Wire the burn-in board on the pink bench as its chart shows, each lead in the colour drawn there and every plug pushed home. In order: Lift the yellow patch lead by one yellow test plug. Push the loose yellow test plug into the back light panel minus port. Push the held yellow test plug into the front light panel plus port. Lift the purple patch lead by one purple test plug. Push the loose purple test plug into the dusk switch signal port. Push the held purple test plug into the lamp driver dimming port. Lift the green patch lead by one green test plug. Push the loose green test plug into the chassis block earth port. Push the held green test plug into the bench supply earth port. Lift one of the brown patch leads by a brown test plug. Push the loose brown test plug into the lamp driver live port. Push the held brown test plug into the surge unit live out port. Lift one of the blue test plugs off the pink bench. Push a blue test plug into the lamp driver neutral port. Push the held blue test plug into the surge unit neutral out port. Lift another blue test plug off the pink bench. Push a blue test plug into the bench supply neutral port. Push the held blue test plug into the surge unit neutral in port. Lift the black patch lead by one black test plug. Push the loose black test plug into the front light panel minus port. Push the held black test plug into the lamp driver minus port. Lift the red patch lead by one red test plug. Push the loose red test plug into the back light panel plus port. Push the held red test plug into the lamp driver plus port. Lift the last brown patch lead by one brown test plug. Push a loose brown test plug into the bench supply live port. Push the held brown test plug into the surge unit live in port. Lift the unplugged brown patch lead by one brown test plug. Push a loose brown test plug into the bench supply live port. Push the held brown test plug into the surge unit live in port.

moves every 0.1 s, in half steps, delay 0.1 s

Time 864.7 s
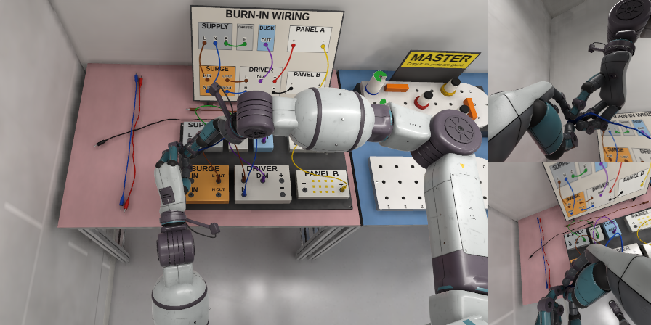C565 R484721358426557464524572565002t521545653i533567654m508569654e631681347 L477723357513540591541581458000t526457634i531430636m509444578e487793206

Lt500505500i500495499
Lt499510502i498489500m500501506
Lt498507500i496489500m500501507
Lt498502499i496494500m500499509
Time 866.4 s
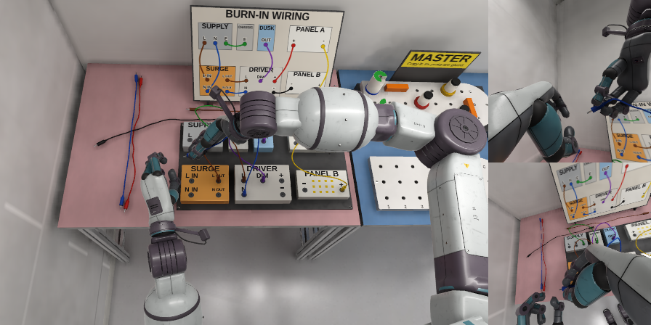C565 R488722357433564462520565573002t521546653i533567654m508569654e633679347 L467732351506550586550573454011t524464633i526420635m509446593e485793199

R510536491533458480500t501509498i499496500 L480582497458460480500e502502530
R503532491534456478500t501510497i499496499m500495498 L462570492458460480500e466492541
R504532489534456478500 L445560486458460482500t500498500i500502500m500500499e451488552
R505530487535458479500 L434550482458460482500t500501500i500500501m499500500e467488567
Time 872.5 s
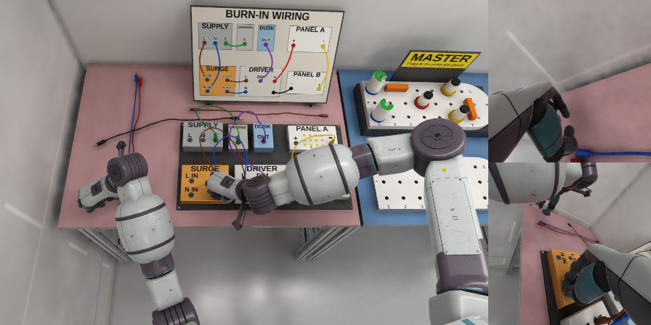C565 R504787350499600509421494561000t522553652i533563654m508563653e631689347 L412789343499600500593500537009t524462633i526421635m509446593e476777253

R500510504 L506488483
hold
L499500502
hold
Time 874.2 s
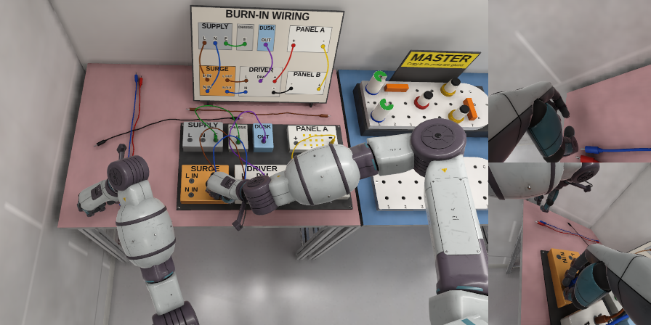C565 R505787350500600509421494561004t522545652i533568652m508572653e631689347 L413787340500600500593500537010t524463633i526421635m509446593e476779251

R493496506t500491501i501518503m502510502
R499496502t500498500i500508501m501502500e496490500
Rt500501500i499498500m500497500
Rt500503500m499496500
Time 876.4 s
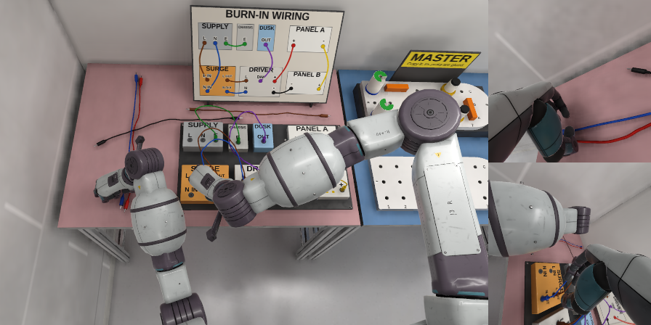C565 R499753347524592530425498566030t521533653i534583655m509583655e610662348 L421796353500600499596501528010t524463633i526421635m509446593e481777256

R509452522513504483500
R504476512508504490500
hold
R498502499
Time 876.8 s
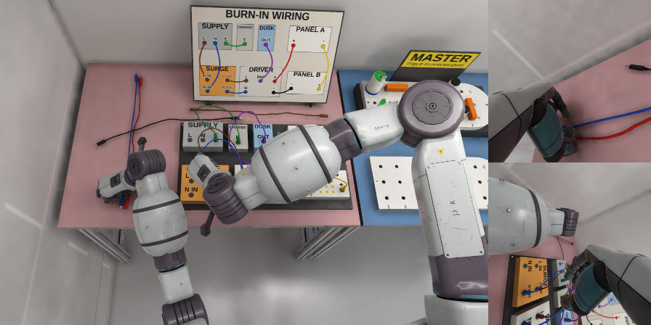C565 R501744351534587536427500568033t521531653i534584655m509585655e604652346 L422798353500600499596501528010t524463633i526421635m509446593e481778256

hold
hold
hold
hold
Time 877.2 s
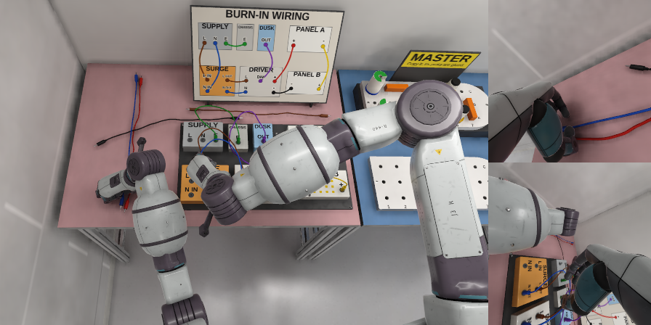C565 R501744351534587536427500568033t521531653i534584655m509585655e603652346 L421798353500600499596500528010t524463633i526421635m509446593e481778255

R500500500 L501498498
hold
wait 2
L500508500
L500516500
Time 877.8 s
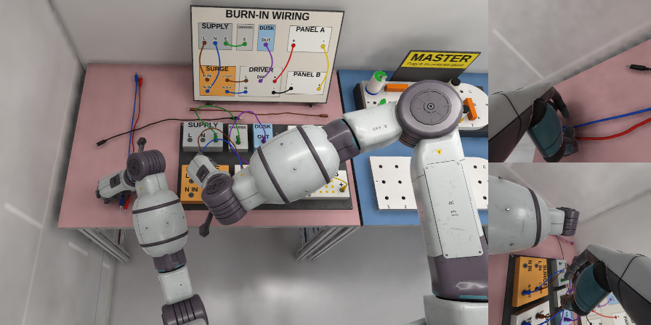C565 R501744351534587536427500568033t521531653i534584655m509585655e603652346 L421798353500600499596500528010t524463633i526421635m509446593e481778255

L502520501
L501516503
hold
hold
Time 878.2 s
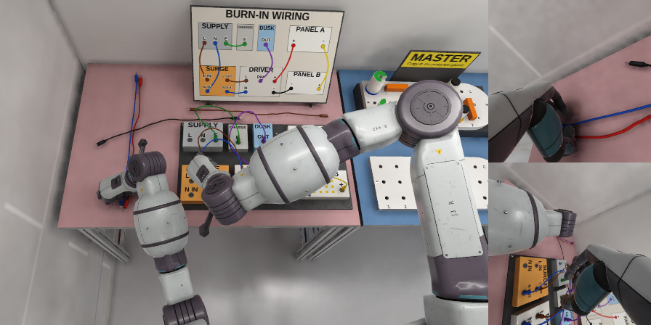C565 R501744351534587536427500568033t521531653i534584655m509585655e604652346 L422801353500600499596500528009t524463633i526421635m509446593e482778255

hold
hold
L498502495500500500500
L496502492t501499500i500502500
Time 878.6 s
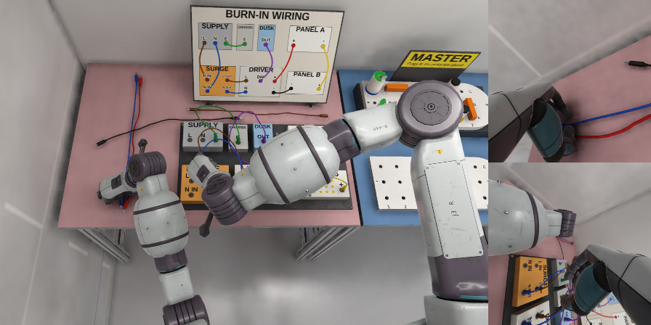C565 R501744351534587536427500568033t521531653i534584655m509585655e604652346 L422801353500600500596500528009t524463633i526421635m509446593e482778255

L496502492t500495500i500505500
Li501505500
Li501505500
Li501505500
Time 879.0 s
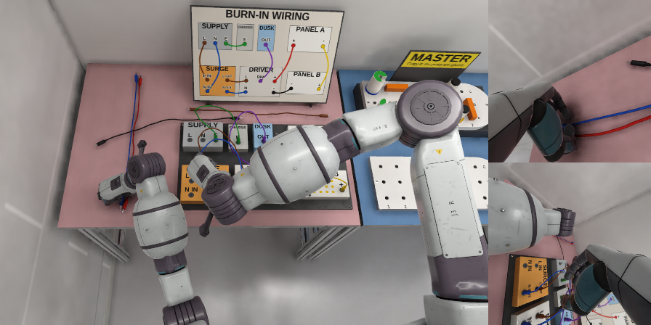C565 R501744351534587536427500568033t521531653i534584655m509585655e604652346 L421801352500600500596500528004t524460633i527425635m509446593e482779254

Lt500498500i500505500
Lt500497500i500505500
Lt500496500i500505500
Lt500496500i501505500
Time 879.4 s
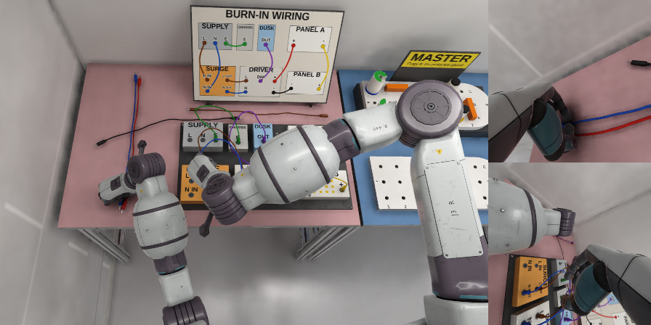C565 R501744351534587536427500568033t521531653i534584655m509585655e604652346 L421801352500600500596500528000t524458633i527431635m509446593e482779254

Lt500495500i501505500
Lt500500499i500501500
Lt500496498i500504498m500500498
Lt500495498m500500496
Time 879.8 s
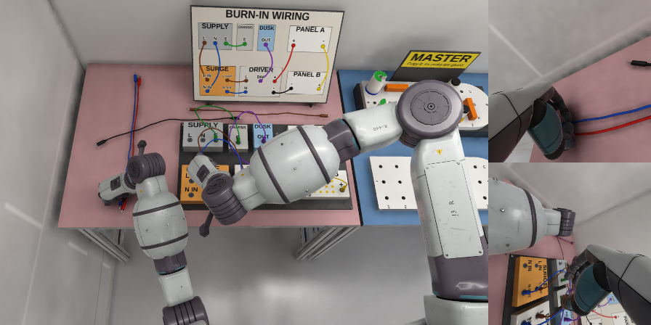C565 R501744351534587536427500568033t521531653i534584655m509585655e604652346 L421801352500600500596500528000t524456634i528435636m509446593e482779254

Li501504498
Lm500500496
hold
L498504499m500500498
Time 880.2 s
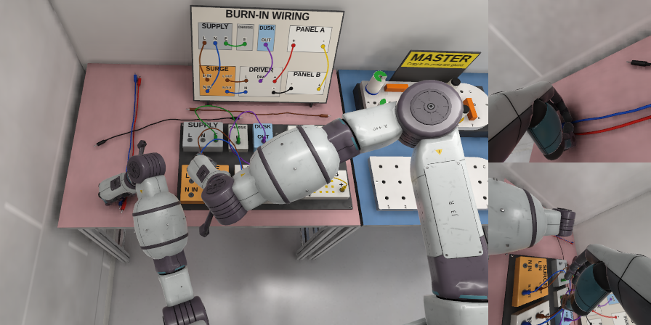C565 R501744351534587536427500568033t521531653i534584655m509585655e604652346 L421801352500600500596500528000t524455633i528435636m509446589e482779254

hold
hold
hold
hold
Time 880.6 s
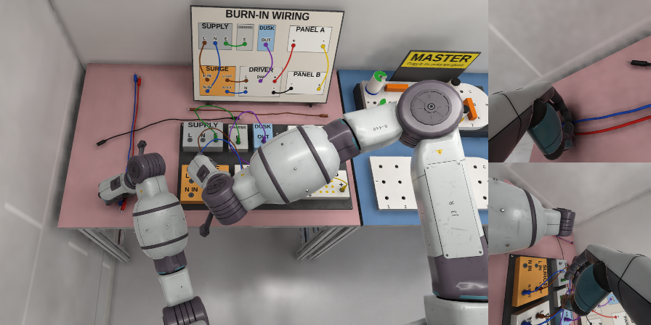C565 R501744351534587536427500568033t521531653i534584655m509585655e604652346 L421801352500600500596500528000t524455633i528435636m509446587e482779254

hold
hold
hold
L500496500
L500490500
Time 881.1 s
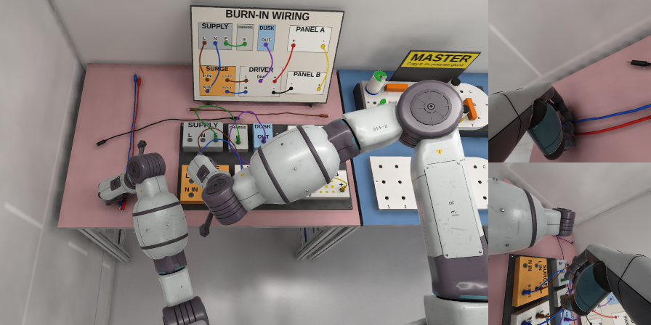C565 R501744351534587536427500568033t521531653i534584655m509585655e604652346 L421801352500600500596500528000t524455633i528435636m509446587e482779254

L500486500
L500484500e489498500
L500490500
hold
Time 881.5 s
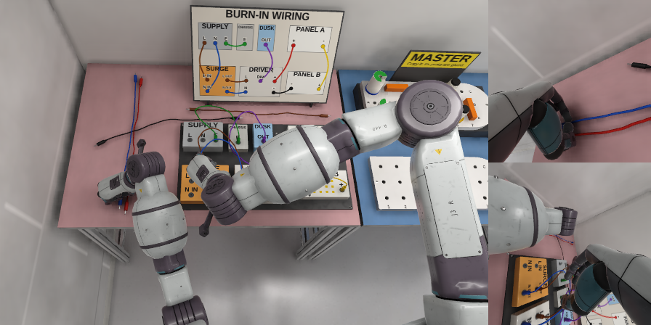C565 R500744351534587536427500568033t521531653i534584655m509585655e603652346 L421799352500600500596500528000t524455633i528435636m509446587e481779254

hold
hold
hold
L485498501500504500500
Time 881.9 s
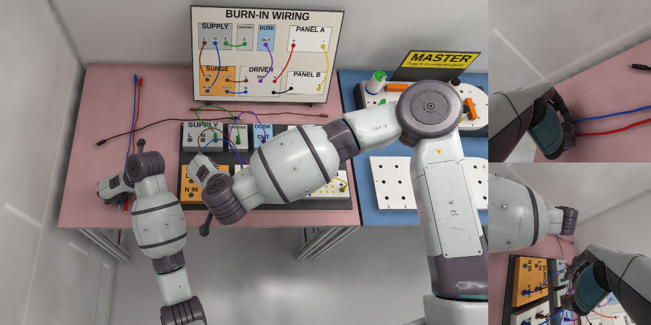C565 R501744351534587536427500568033t521531653i534584655m509585655e604652346 L421798352500600500596500528000t524455633i528435636m509446587e480778254

L470496502500506500500
L459498502500508500500
L459504502500508500500
L461510501500508500500
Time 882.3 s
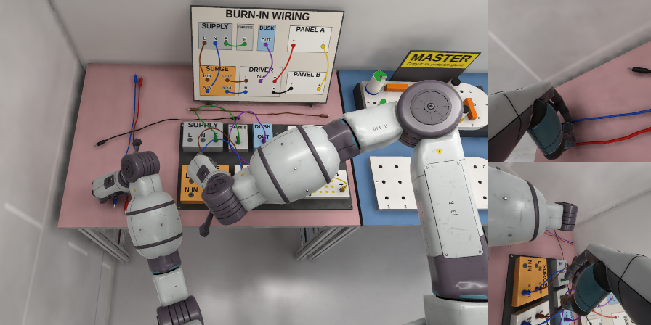C565 R501744351534587536427500568033t521531653i534584655m509585655e604652346 L416798353500600499597500525000t524455633i528435636m509446587e478778254

L467512503503508499500
L471514502502506501500
L477512500500504500500m500500499
L487508501t501499499i500499499m500500501
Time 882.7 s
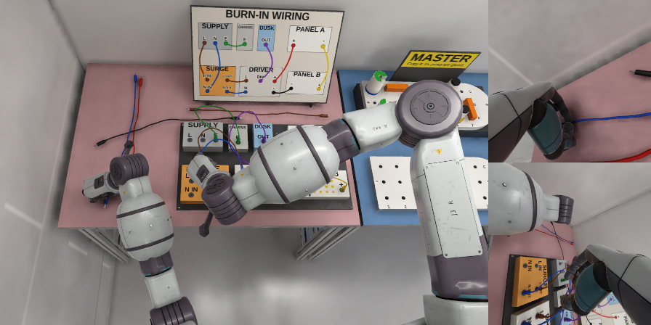C565 R501744351534587536427500568033t521531653i534584655m509585655e604652346 L409800353500600500598500520000t524455633i528435636m509446587e474777253

L496502500502502501500t500505500i498491499m500500504
L500502500t500509502i498486500m500500506
Lt500508500m500501504
Lt500505501m500500502
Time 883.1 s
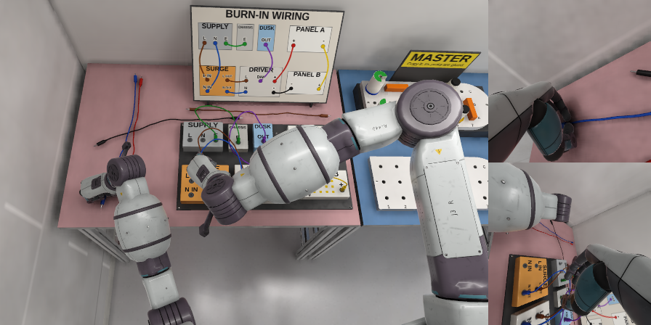C565 R501744351534587536427500568033t521531653i534584655m509585655e604652346 L407801353500600500598500518002t524459634i527427635m509446591e473777252

Lt500502499i500498500
hold
Li500499500
hold
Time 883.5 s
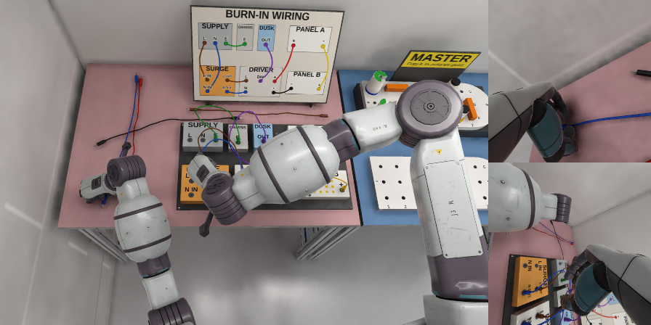C565 R501744351534587536427500568033t521531653i534584655m509585655e604652346 L407801353500600500598500518009t524463633i526421635m509446592e473777252

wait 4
L501500498i499499500
L503496486500508500500
L503494474500514500500
L504492465500518500500
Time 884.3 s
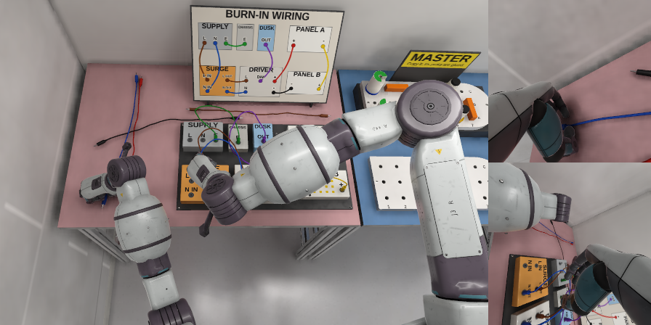C565 R501744351534587536427500568033t521531653i534584655m509585655e604652346 L408801352500600500599500517010t524464633i526420635m509446593e473777251

L503492469500516500500i500501500
L501494481498510499500
hold
hold
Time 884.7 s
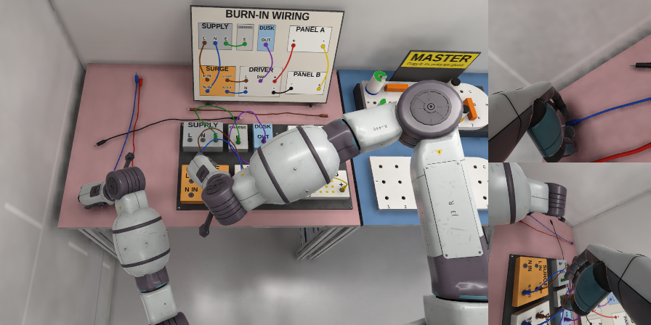C565 R501744350534587536427500568033t521531653i534584655m509585655e604652346 L408799346499600500600501506010t524464633i526420635m509446593e472781243

L502502501
L501502498500504500500
L500504496500516500500
L496510492501528498500
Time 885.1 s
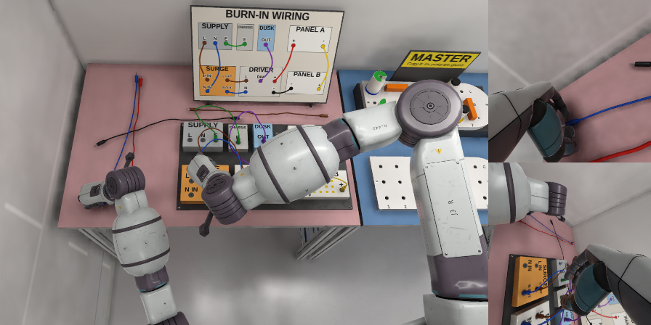C565 R501744351534587536427500568033t521531653i534584655m509585655e604652346 L409799346500600499600500505010t524464633i526420635m509446593e471781243

L496512492501532498500e475506452
L496510494502530501500
L497506497502520501500
L499504497
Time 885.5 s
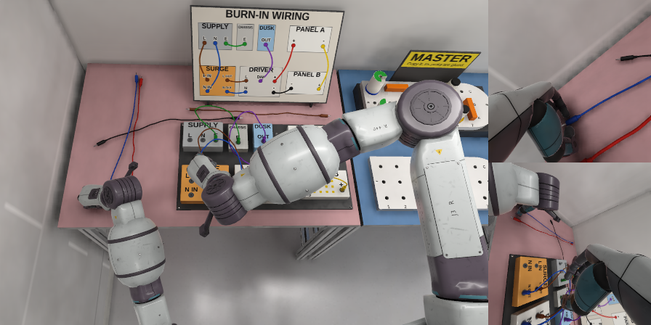C565 R500744351534587536427500568033t521531653i534584655m509585655e604652346 L408801345499600500599500485010t524464633i526421635m509446593e467782235

hold
Li500499501
hold
L502504501
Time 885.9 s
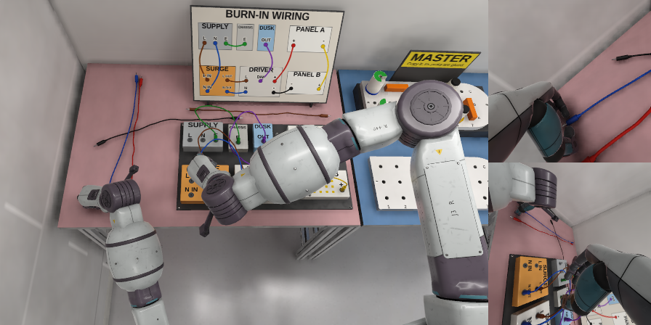C565 R501744351534587536427500568033t521531653i534584655m509585655e604652346 L408801345499600500598501481010t524464633i526421635m509446593e466782233

L501506503t500499500i500501501
Lt500495500i500504500
hold
Li500504501
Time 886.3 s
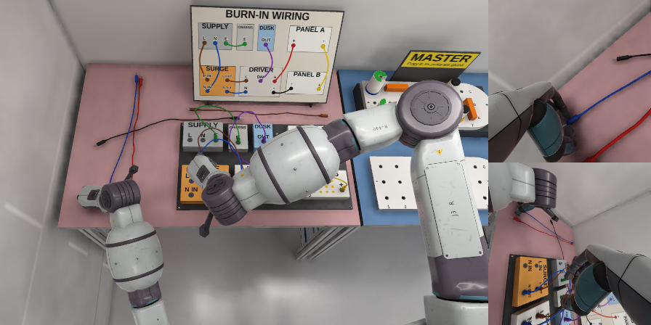C565 R501744350534587536427500568033t521531653i534584655m509585655e603652346 L408801345499600500598501481006t524461633i526423635m509446593e467782234

Lt500498500i500504501
Lt500498500i500504501
Lt500497500i500504500
Lt500496500i500504501
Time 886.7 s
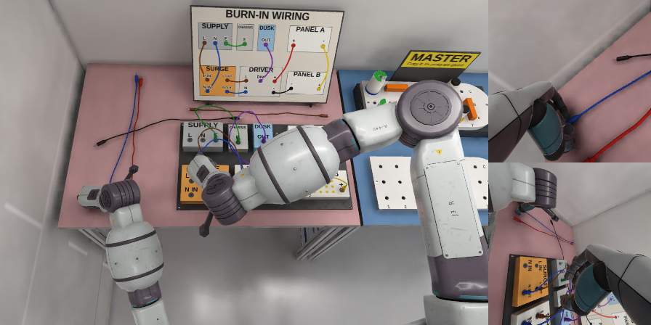C565 R501744350534587536427500568033t521531653i534584655m509585655e603652346 L408801345499600500598501481001t524458633i527427635m509446593e467782234

Lt500501500i500501501
Lt501497498i501503499m500500499
Lt501492496i501507496m500500496
Lt502488494i502510494
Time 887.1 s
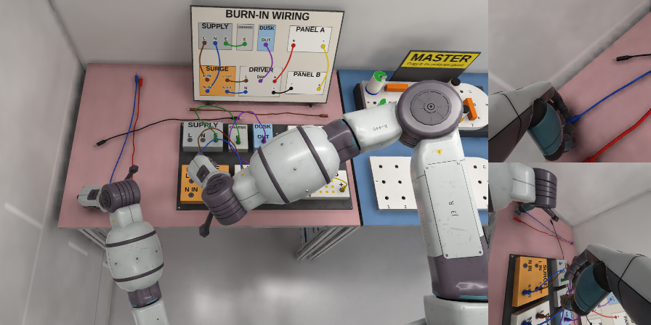C565 R501744350534587536427500568033t521531653i534584655m509585655e603652346 L408801345499600500598501481000t524457633i527429634m509446592e467782234

Li502509495m500500496
Li502510496m500500496
Lm500500496
Lm500500496
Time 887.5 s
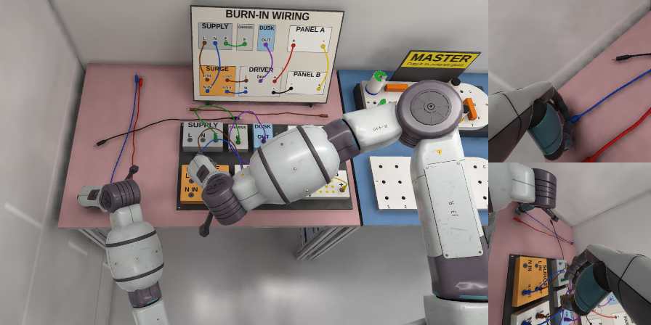C565 R501744350534587536427500568033t521531653i534584655m509585655e604652346 L408801345499600500598501481000t524455632i528430634m509446586e467782234

Lt502490496i502511495m500500496
hold
Lm500500497
hold
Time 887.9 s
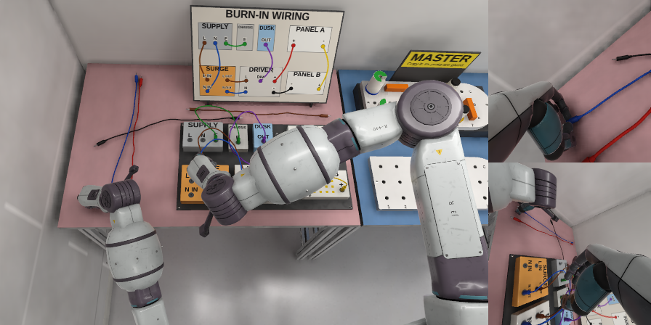C565 R501744350534587536427500568033t521531653i534584655m509585655e604652346 L408801345499600500598501481000t524455632i529430634m509446582e467782234

Lm500499498
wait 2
R485508505 L502484501
R467518509 L504458501
R443530515 L500420506504504500500
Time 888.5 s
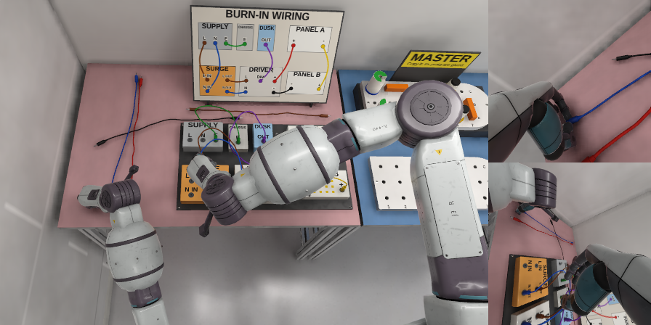C565 R500744351534587536427500568033t521531653i534584655m509585655e603653346 L408801345500600500598500481000t524455632i529430635m509445579e467782234

R424538521e434530495 L497394509508510501500
R408546524e418536491 L489374517518522504500
R401550525e413542487 L482368525528534506500
R406550523e419546487 L479370528534542506500
